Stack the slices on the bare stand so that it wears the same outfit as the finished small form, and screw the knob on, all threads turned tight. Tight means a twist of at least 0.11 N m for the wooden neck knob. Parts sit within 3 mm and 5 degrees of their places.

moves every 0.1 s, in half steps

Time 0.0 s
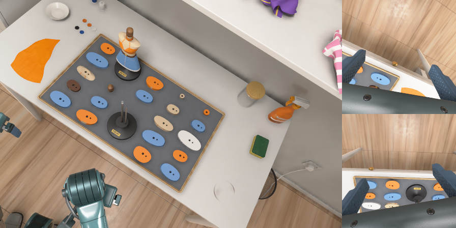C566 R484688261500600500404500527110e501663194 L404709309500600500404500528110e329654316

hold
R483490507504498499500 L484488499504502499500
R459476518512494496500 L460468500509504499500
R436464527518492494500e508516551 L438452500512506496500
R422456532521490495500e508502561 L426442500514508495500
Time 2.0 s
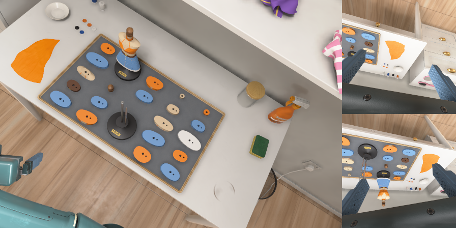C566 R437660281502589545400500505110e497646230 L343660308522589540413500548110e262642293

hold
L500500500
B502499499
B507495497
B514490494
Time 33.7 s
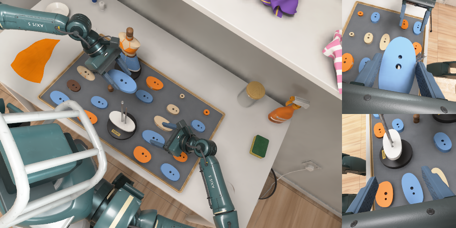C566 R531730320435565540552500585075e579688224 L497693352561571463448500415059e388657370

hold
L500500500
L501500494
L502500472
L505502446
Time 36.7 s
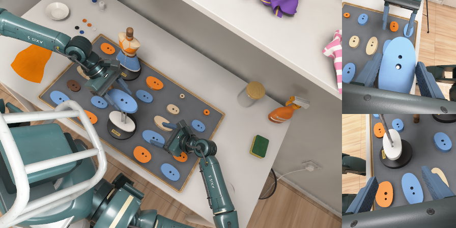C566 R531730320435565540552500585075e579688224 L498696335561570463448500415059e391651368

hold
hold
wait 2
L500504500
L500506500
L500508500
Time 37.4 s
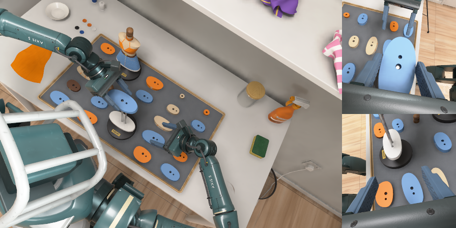C566 R531730320435565540552500585075e579688224 L498697335561570463448500415059e391651368

L500510500
L500510500
L500508500
hold
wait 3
L500502500
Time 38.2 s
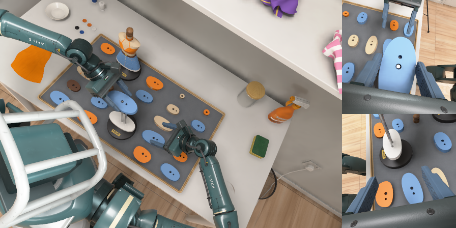C566 R531730320435565540552500585075e579688224 L498699335561570463448500415059e391652368

L500506500
L500508500
L500506500
hold
hold
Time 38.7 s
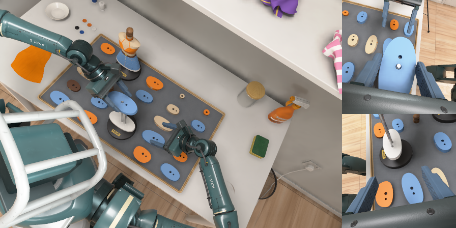C566 R531730320435565540552500585075e579688224 L498700335561570463448500415059e391652368

hold
L500516500
L500532500
L500548500
L500562500
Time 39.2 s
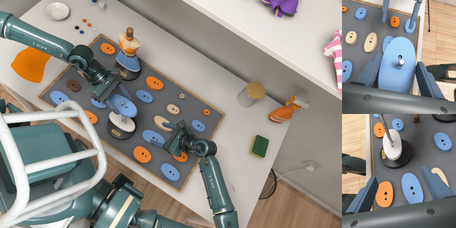C566 R531730320435565540552500585075e579688224 L498708335561570463448500415059e392654370

L500584500
L500600500e529520516
L500608500
L497608500
L497598500
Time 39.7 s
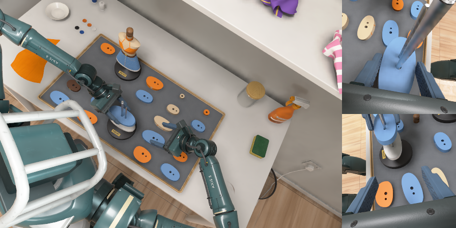C566 R531730320435565540552500585075e579688224 L498735335561570463448500415059e400661374

L500582500
L500560500
L500540500
L498520501
hold
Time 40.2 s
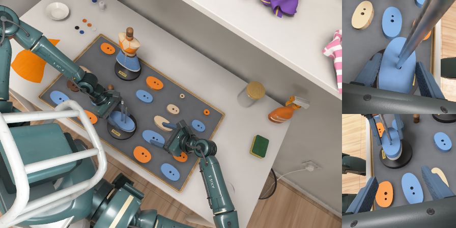C566 R531730320435565540552500585075e579688224 L498747335561570463448500415058e406666377

L500502500
L500502500
L500500500
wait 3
L500500500500500500517
hold
hold
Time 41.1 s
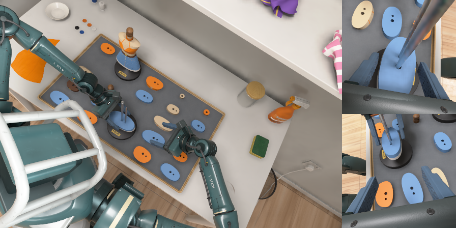C566 R531730320435565540552500585075e579688224 L498747335561570463448500415073e406666377

hold
hold
hold
R499528506500496500497 L476488515
R498556514500492500500 L451476531
R494572519500488500500 L435470543
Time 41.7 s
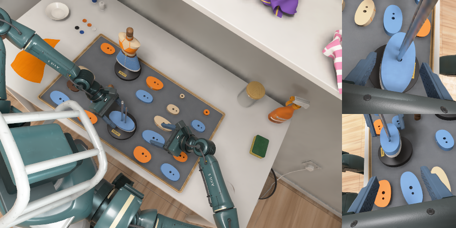C566 R531735322434565538550500587072e580689227 L493745338561570463448500415075e397668377

R497574520500488500500 L431468545
R499566516500490500500 L429464552500500503500
R498550511500492500500 L429460559
R499526506 L432460560e411522463
L437464556e428516463
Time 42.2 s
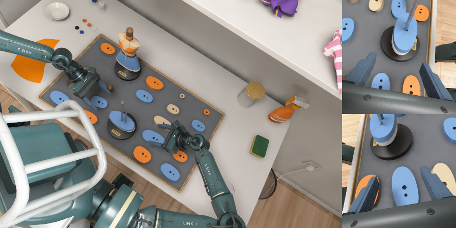C566 R530750325431565532542501591072e582692237 L475735353560571463448500414075e369676370

L450470547
R500500500 L462478536500500500500
L480488520
hold
hold
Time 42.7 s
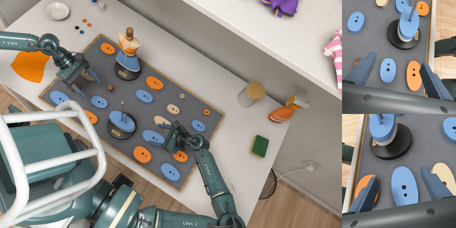C566 R531750325431565532542500591072e582692237 L466730360561570463448500415075e360679364

hold
R500524500 L500500500
R500546500500498500500e502508516
R500554500
R500550500
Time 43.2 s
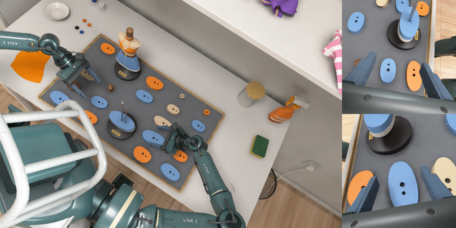C566 R530758325430565531541500591072e582694239 L466730360560571463448500414075e360678365

R500542500
R501530502
R501516502
hold
hold
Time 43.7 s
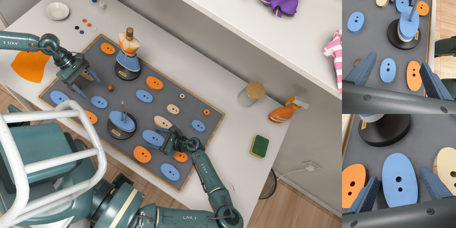C566 R531765325430565531541500591072e582697241 L466730360560571463448500415075e360678365

R500498500500500500496
hold
R500500500500500500496
hold
R500500500500500500496
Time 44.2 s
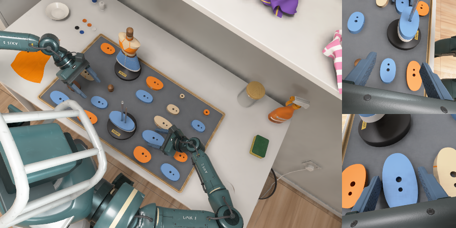C566 R531765325430565531541500591064e582697241 L466730360560571463448500415075e360678365

hold
R500500500500500500496
hold
R500500500500500500496
hold
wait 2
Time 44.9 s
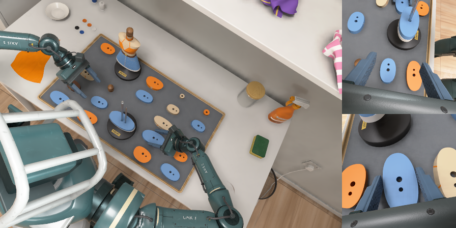C566 R531764325430565531541500591056e582697241 L466730360560571463448500415075e360678365

R500468500
R500436500
R496414501
R493406500e499466481 Le500502500
R490400503e498464484
